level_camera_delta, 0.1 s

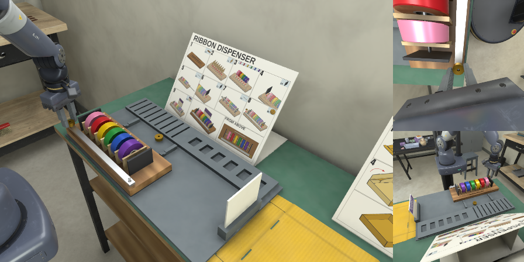R -403 569 779, 0 100 0, -43 1 -90, 27. Base. Camera 637, 1 61 79, 100 -1 0

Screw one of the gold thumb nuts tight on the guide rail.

R500500499500526500487 B500500500
